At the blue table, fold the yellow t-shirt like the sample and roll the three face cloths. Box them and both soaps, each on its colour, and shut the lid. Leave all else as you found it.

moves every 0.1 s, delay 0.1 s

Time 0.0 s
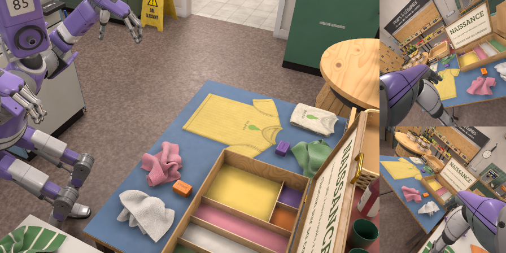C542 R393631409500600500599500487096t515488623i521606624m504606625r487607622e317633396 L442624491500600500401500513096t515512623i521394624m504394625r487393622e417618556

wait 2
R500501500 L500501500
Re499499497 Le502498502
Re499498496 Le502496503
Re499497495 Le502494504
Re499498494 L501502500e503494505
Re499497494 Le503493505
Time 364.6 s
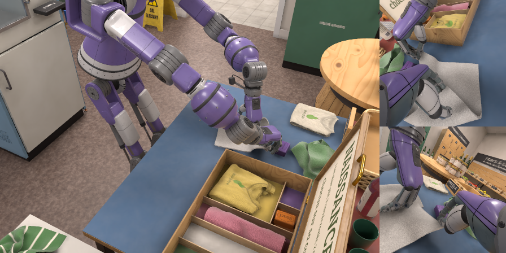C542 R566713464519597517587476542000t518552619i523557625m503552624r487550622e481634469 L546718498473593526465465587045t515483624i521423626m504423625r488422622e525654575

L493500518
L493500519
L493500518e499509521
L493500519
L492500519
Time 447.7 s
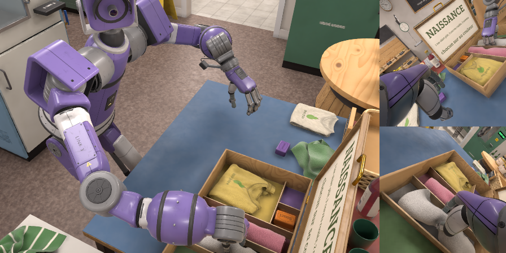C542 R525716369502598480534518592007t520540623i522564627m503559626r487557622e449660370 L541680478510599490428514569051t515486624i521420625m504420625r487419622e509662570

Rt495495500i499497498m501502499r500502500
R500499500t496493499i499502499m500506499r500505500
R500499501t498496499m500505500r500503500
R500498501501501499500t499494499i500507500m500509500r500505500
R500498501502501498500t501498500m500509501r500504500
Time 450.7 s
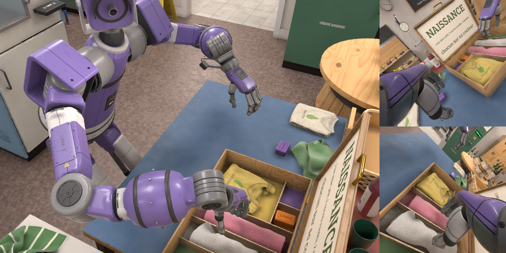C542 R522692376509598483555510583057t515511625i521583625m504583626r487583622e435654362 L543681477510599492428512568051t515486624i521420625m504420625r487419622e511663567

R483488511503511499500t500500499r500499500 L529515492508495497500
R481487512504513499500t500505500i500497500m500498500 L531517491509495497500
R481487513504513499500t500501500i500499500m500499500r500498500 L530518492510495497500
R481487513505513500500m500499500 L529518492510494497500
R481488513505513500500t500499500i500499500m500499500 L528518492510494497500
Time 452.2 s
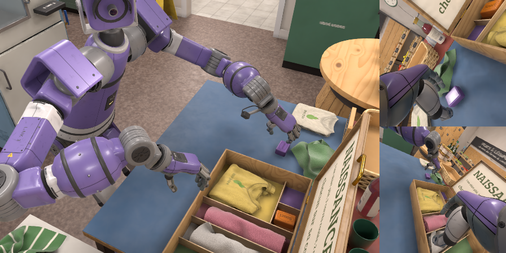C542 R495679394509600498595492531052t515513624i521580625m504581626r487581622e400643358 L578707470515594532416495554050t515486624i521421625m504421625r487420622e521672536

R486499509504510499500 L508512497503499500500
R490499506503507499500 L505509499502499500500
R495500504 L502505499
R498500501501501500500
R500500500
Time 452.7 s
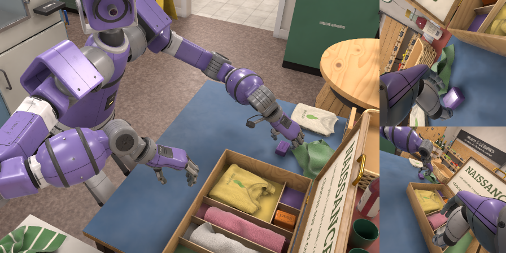C542 R488678398511599502598489516052t515513624i521580625m504581626r487581622e393638359 L581712469514592537415492552050t515486624i521421625m504421625r487420622e521673532

hold
L500501500
L500506500
L500513500t500499500
L500515500
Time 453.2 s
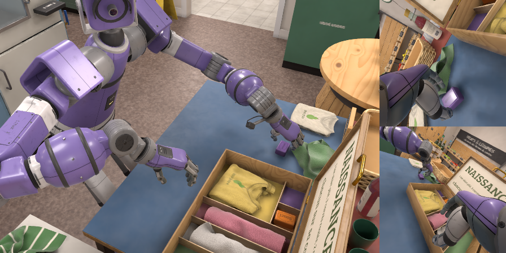C542 R488678398511599502598489516052t515513624i521580625m504581626r487581622e392637359 L581714469515592537415492552050t515486624i521421625m504421625r487420622e521674532

L501513500r500502500
L501509500t500494500i500503500m500502500
L501506500t500498500i500502500r500502500
L500504500t500493499i500504500m500502500r500505500
L500503500t501481496i500511498m500506499r500506500
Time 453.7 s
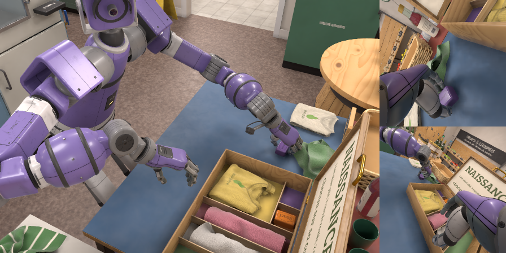C542 R488678398511599502598489516052t515513624i521580625m504581626r487581622e392637359 L582719469515592537415493552043t515481624i521423625m504423625r487423622e520676531

Lt500497500i500502500m500501500r500503500
Lt500506501i500498500m500500501r500498500
Lt500505501i500501501m500501501r500499500
Lm500502500
L501500500t500498500i500502500m500503499r500503500
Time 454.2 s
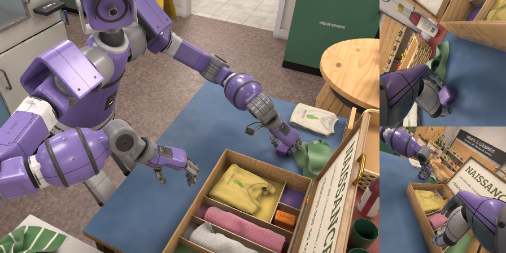C542 R488678398511599502598489516052t515513624i521580625m504581626r487581622e392637359 L582720469515592537415493552040t515480624i521425626m504425626r487425622e520676531

Lt500496499i500502499r500506500
Lt501488498i500506499m500504499r500506500
Lt501481496i500511498m500505499
Lt502470491i499517496m500509498r500505499
Lt504460483i499524492m500512496r501507498
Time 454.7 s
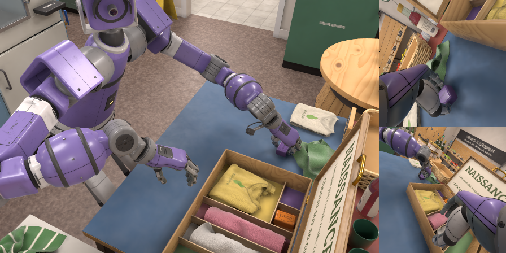C542 R488678398511599502598489516052t515513624i521580625m504581626r487581622e392637359 L582720469515592537415493552033t516476624i521428625m504428625r487431622e520676531

Lt503462484i499523493
Lt503466487i500521494m501511497r501505499
Lt502470489i500520495r500503500
Lt501474492i500517496m501510498r500502500
Lt500480494i500514497m500508498
L499500500t499487497i500510498m500506498r500501500
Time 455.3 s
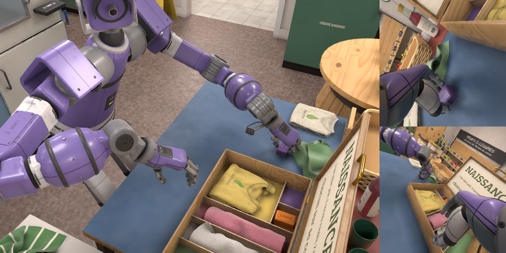C542 R488678398511599502598489516052t515513624i521580625m504581626r487581622e392637359 L582719469515592537415493552032t517475624i521428625m504428626r488433621e520676531

L499498500t499490498i500508499m500505499
L499494500t499491498r500501500
L499489500t499493499i500506499m500504499r500499500e504494502
L498486500500501500500t499497500i500504500m500503500r500497500
L498483499500503500500t499498500i500503500m500502500
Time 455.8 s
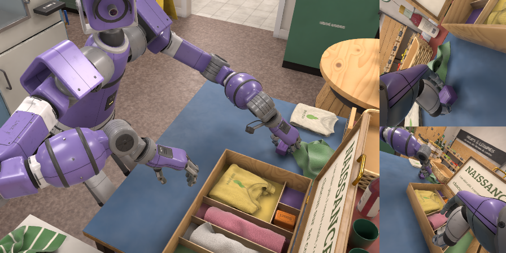C542 R488678398511599503598489516052t515513624i521580625m504581626r487581622e392638359 L581716469515592537415493552034t515478625i521428626m504429626r488433621e521674532

L497481498500506500500t500493499i500503499m500502499r500503500
L496479495500508500500t501488498i500505499m500503499
L496479494500508500500t501487498
L496482495500507500500t501487497i499506499m500504499r500501500
L497488497500505500500t500489497
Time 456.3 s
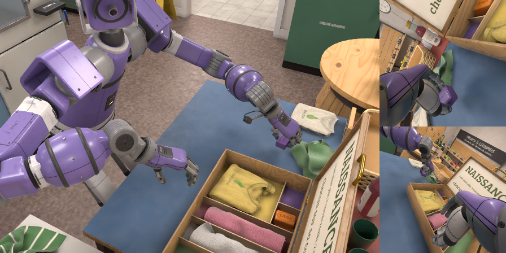C542 R488678398511599502598489516052t515513624i521580625m504581626r487581622e392638359 L580707467519592535421493561034t516477625i521428626m504429626r487434622e522671534

L499495499t500491498i500506499
Lm500504499
Lt500487497i500508498m500505498r500502499
Lt500486497
L499498498500501500500
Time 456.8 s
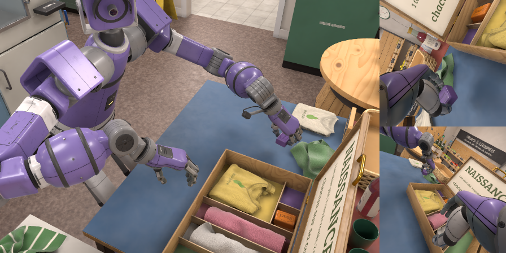C542 R488678398511599502598489516052t515513624i521580625m504581626r487581622e392638359 L579704467520592534424493564033t516477624i521429626m504429626r487434621e523670534

L498496497500504500500t500483496i500509498
L497492494500508500500t501481495i500510497m501506498
L497490492500511500500t501480495
L496488489500512500500i499511498
L495488488500513500500t501478494i499513498m500507498
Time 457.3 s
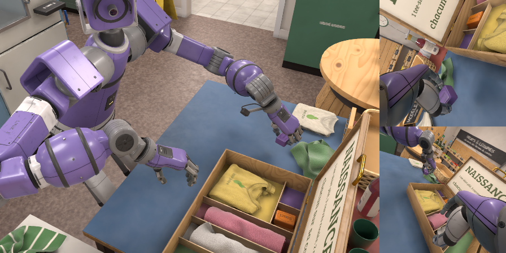C542 R488678398511599502598489516052t515513624i521580625m504581626r487581622e392638359 L578702464524592532430493572033t516477624i521429625m504429625r487434621e523669534

L495488487500514500500t501476493i499514497r501503499
L496489487500514500500t501477494i500513497
L496491487500514500500t500479495i500512497r500502500
L496492486500514500500t500481495i500511497m500506498
L497493485500514501500t500483496i500510498
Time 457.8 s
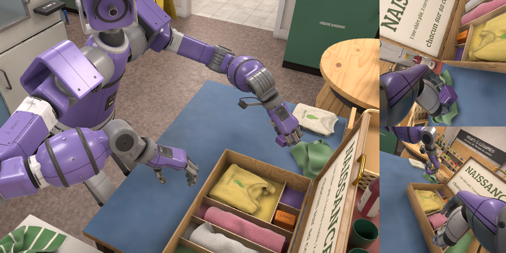C542 R488678398511599502598489516052t515513624i521580625m504581626r487581622e393638359 L576696457532592525452493588033t516477625i521429626m504429626r488434621e525666533

L497495484500514501500t500484496i500509498m500505498
L496497484500514500500t500485497
L496498483499514500500m500505499
L497499483499513500500
L497500481500513500500
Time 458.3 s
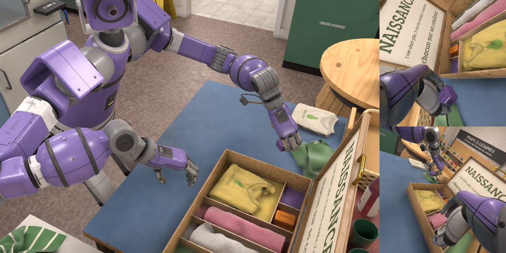C542 R488678398511599502598489516052t515513624i521580625m504581626r487581622e393638359 L575694448536592516475493597033t516477625i521429625m504429626r487434622e527665530

L497500478500514500500t500486497i499508499
L498500477500514500500i499507499m500504499
L499501477500514500500t499487497e504494484
L499501476500514500500t499489498i500506499
L499500476499514500500t499490498m501503499
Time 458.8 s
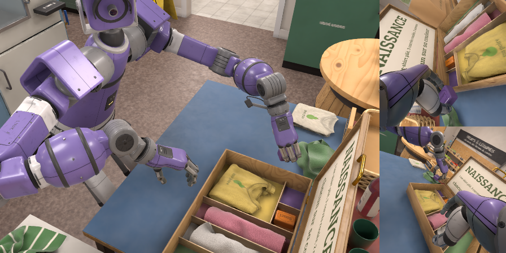C542 R488678398511599502598489516052t515513624i521580625m504581626r487581622e393638359 L574694437539592508498492600033t516477625i521428626m504429626r487434622e528663523

L499500475499514500500
L500502477500514500500t499491498i500505499
L501502478500514500500m500503499
L501502481500513500500
L502502484500512499500t500488498i500506499m500504499
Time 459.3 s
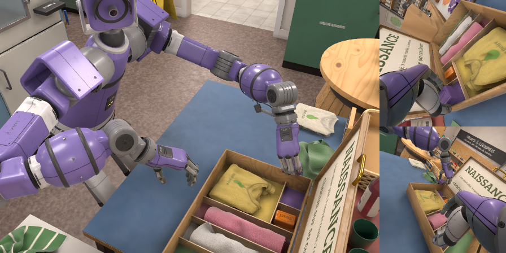C542 R488678398511599502598489516052t515513624i521580625m504581626r487581622e393638359 L574695425539592498523493597034t515478625i521429626m504429626r487434622e529660512

L502505486500511499500t500485497i500507498
L502510487500509500500i500508498
L502515488500507500500t500486497
L503519489499507500500t500485497r501503499
L503519491500506500500m500505498
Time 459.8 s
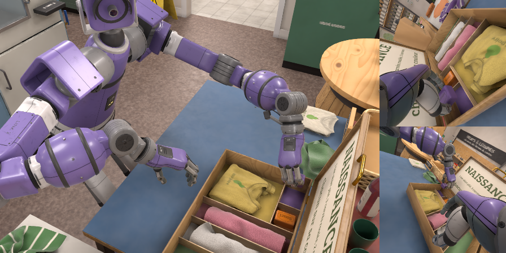C542 R488678398511599502598489516052t515513624i521580625m504581626r487581622e393638359 L575699417538592491540493591033t515477625i521429625m504429626r487434622e527659502

L502516494500505500500t500484496
L501510496
hold
hold
Lt500483496i500509498
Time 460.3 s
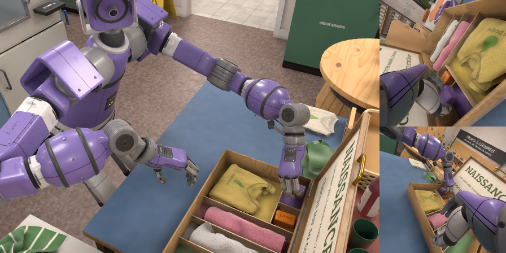C542 R488678398511599502598489516052t515513624i521580625m504581626r487581622e393638359 L576706414538592488547493588033t515477624i521429625m504429626r488434622e525659495

Lr500503499
L500501500t501483496
L501504500
L501508500500501500500
L501511500
L500512499
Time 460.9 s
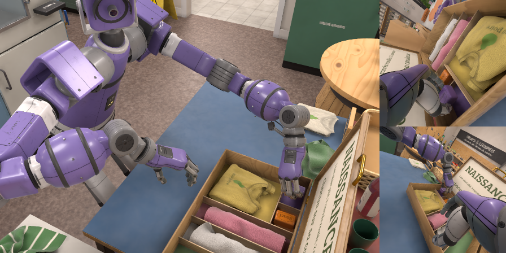C542 R488678398511599502598489516052t515513624i521580625m504581626r487581622e393638359 L577708414538592487547493588033t516477625i521429625m504429626r488434622e525659495

L500512499
L500511500
L500510501
L500509500
L500509500
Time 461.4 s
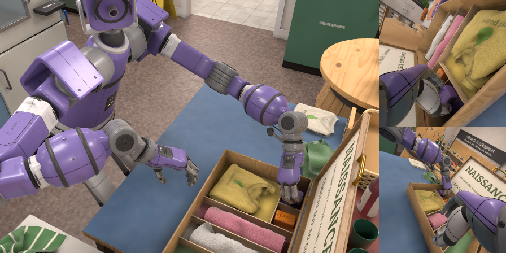C542 R488678398511599502598489516052t515513624i521580625m504581626r487581622e393638359 L577714414538592487547493588033t516477625i521429625m504429625r488434622e524661493

L500507499
L500505500
L500502500
hold
hold
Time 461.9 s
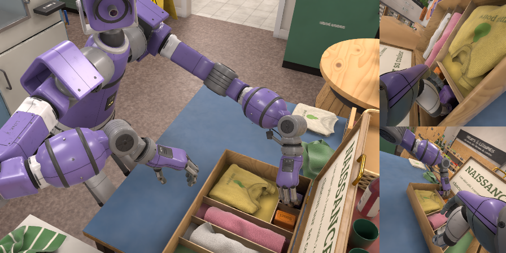C542 R488678398511599502598489516052t515513624i521580625m504581626r487581622e393638359 L577717414537592487547493588033t516477625i521429625m504429625r488434622e523662492

Lt500487497i500507499m500504499r500502499
L500500500t500496500i500502500m500501500r500501500
Lt500501500i500499500m500499500r500499500
Lt500501500m500499500
Lt500499500i500501500m500501500
Lt500499500i500499500m500500499r500499500
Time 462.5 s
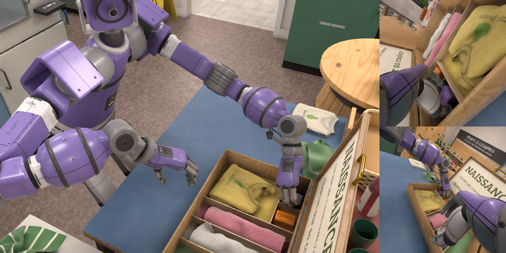C542 R488678398511599502598489516052t515513624i521580625m504581626r487581622e393638359 L577717414538592487547493588036t516479625i521428626m504428626r488433621e523662492

Lt500501500i500498500m500498500r500498500
Li500497500r500498500
Lt500501499
hold
Lt500501500i500496500m500499500r500499500
L500499499
L500497499r500499500
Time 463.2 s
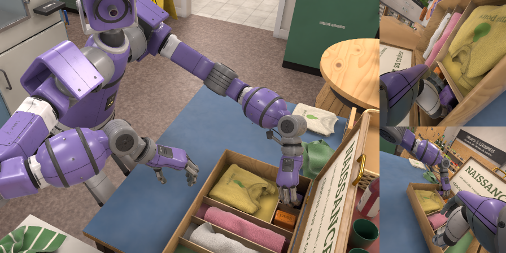C542 R488678398511599502598489516052t515513624i521580625m504581626r487581622e393638359 L577717414538592487547493588040t516481624i521426625m504426626r488431622e523662492

L499493499i500496500
L499489500i500496500m500499500r500499500
L500485501500499500500
L500482501t500501500i500501500r500496500
L499479502500498500500i500503500r500495500
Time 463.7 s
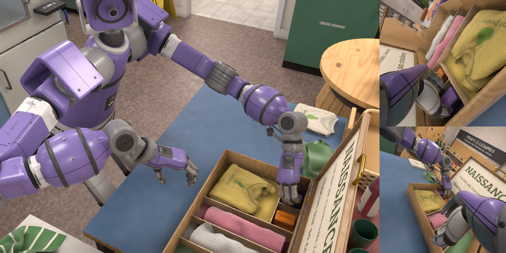C542 R488678398511599503598489516052t515513624i521580625m504581626r487581622e393638359 L576712414538592487547493588043t516481625i521422625m504425626r488430622e524661494

L497476502501497501500i500502500r500495500
L496474504501497501500e507491512
L496473504500496501500
L497479505500496501500t499501500
L497484505501494502500m500499500r500499500
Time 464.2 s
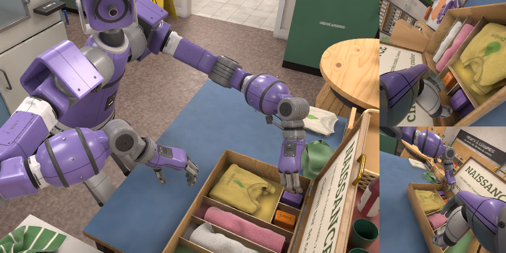C542 R488678398511599502598489516052t515513624i521580625m504581626r487581622e392637359 L575700415538592490542493590043t516482625i521424625m504424626r488424622e527658499

L498488507502491503500
L498490509502489504500i500499500
L499492512502488504500
L500493514502487505500
L501494516502487505500
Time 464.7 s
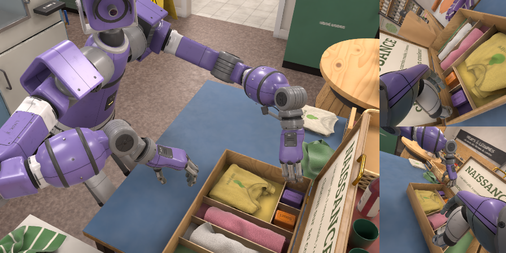C542 R488678398511599503598489516052t515513624i521580625m504581626r487581622e392638359 L574693420534594498528492596044t515483625i521423625m504423626r487423622e529657504

L502494518502487504500t500501500
L502494519502488504500
L503495520502487505500m500499500r500499500
L504496520503487505500
L503497520503487504500
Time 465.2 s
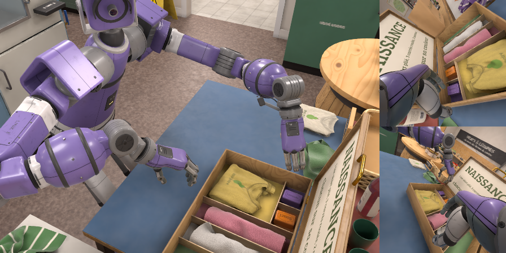C542 R488678398511599503598489516052t515513624i521580625m504581626r487581622e392638359 L574690430524597509503490599045t515483625i521423625m504423626r487422622e530656512

L503497519502488504500m500500499
L503499519502488505500i500499500
L504499518501487505500
L503500518500487504500
L503501518499487504500
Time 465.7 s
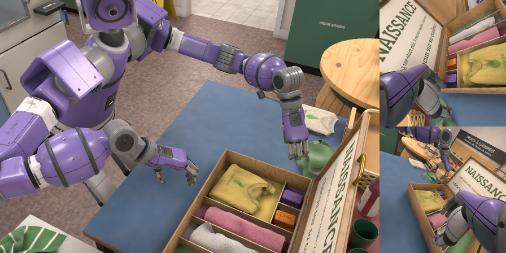C542 R488678398511599503598489516052t515513624i521580625m504581626r487581622e392638359 L575689440513598516481486597046t515484625i521422625m504423625r487422622e531657518

L503501519498487504500
L504501519498487504500e500501518
L503501518498488504500
L503502518498487505500
L504502518498487505500
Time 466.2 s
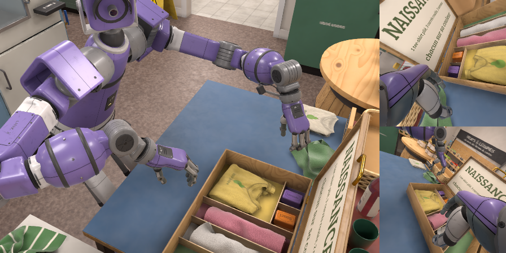C542 R488678398511599503598489516052t515513624i521580625m504581626r487581622e393638359 L576690449504599515463488592046t515484625i521422625m504423625r487422622e530657526

L504504518498487504500
L504504518498488504500
L504504519498487504500
L504505519498487504500
L504505518498488504500
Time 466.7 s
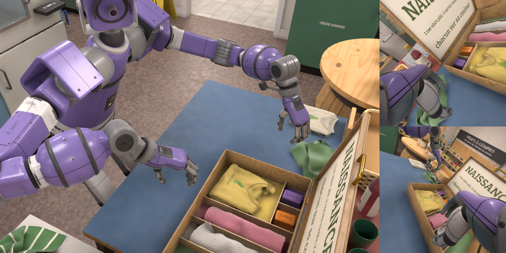C542 R488678398511599503598489516052t515513624i521580625m504581626r487581622e392638359 L578692459492599510441487580046t515484625i521422625m504423625r487422622e528660535

L504506518498488504500
L503505514499490503500
L502504511499493503500
L501502506499496502500
L501501502
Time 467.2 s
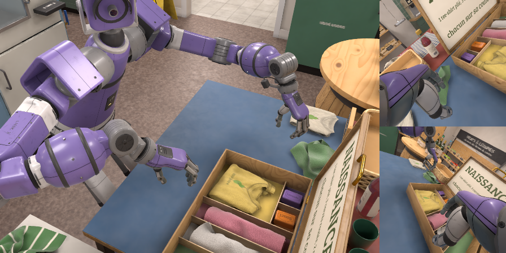C542 R488678398511599503598489516052t515513624i521580625m504581626r487581622e393638359 L579694467485599505429486569046t515484625i521422625m504423625r487422622e527661540

hold
hold
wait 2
L502500499500498499500
L504501498499495499500i500501500r500501500
L505502497499491499500
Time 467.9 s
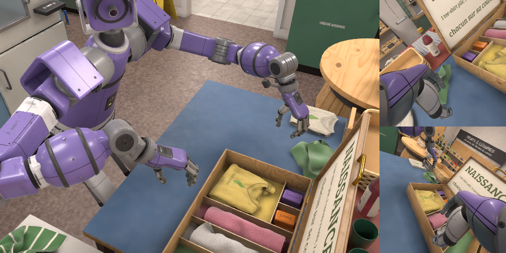C542 R488678398511599502598489516052t515513624i521580625m504581626r487581622e393638359 L580694466485599504427486567046t515484625i521422625m504423625r487422622e526661539

L506502497498488498500t500499500
L507503497498487498500i500501500m500501500
L508504497498486498500i500501500r500501500
L508505497498486498500t500495499i500503500
L507506496498486498500t500499500i500501500m500501500r500501500
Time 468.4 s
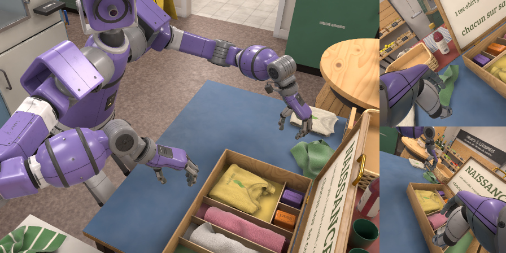C542 R488678398511599502598489516052t515513624i521580625m504581626r487581622e393638359 L584696465488599498414490550044t515483625i521424625m504424625r488423622e526663537

L506507496498487498500t500496499i500502499r500501500
L506507497498487498500t500501500i500501500m500502500r500501500
L506508498498486498500r500501500e499503496
L506508497498486498500t500501500r500501500
L505508497498487498500t500496500i500502500r500501500
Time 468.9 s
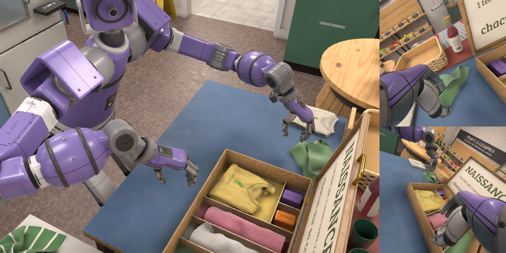C542 R488678398511599502598489516052t515513624i521580625m504581626r487581622e393638359 L587699463492599492405494530039t515480624i521426625m504425625r488425622e525665535

L505510498498487498500t500501500i499500500m500499500r500501500
L505509498498486498500t500496500i500503500m500501500r500501500
L504510497498486498500t500500501i500501500r500501500
L504510497498487497500t500496500i500502500r500501500
L504511498499488496500t500501500i500499500m500502500r500501500
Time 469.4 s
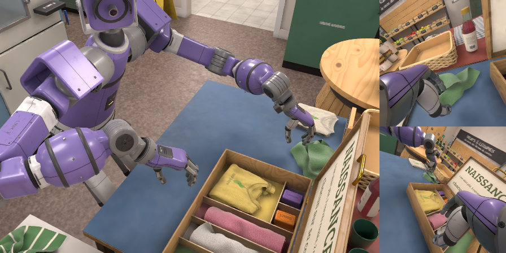C542 R488678398511599502598489516052t515513624i521580625m504581626r487581622e393638359 L590704461498599487400499504035t515478625i521428625m504427625r488426622e524670531

L503511499500489493500t500501500r500501500
L502513499500491491500t500501500i501500500r500501500
L502514499500492490500i500501500r500501500
L503515500500492490500i500501500m500499500r500501500
L502513500500493491500m500501500
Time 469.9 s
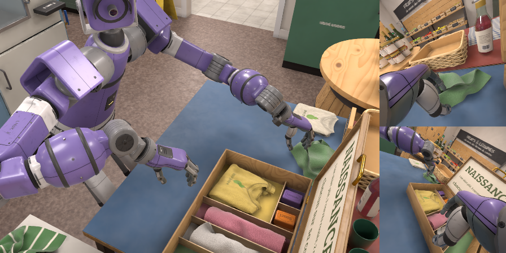C542 R488678398511599502598489516052t515513624i521580625m504581626r487581622e393638359 L592711461514598487402512486034t515478624i521429625m504428625r488428622e521675528

L501510500500495493500
hold
hold
L500501500
hold
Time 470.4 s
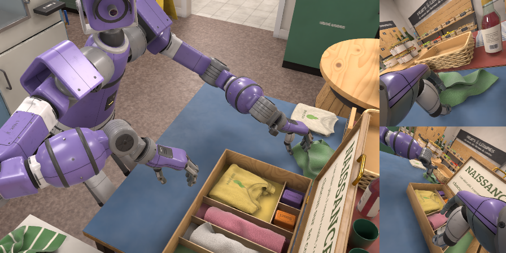C542 R488678398511599502598489516052t515513624i521580625m504581626r487581622e393638359 L593714461523597488404520480034t515478624i521429625m504429625r488428622e520677528

L500501500
L500505500
L501510500500500501500
L501512500
L501511500500500501500e501500499
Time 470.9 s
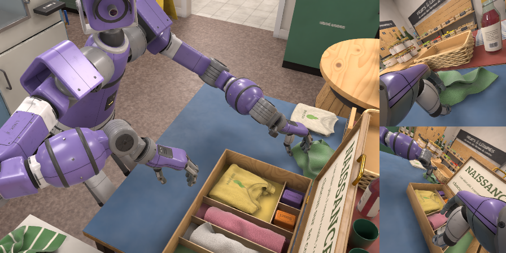C542 R488678398511599502598489516052t515513624i521580625m504581626r487581622e393638359 L593716461522597489404520480034t515478624i521429625m504429625r488428622e519678527

L501510500499500503500
L502508500499500505500
L503507500499500506500
L502505500499500506500
L501504501
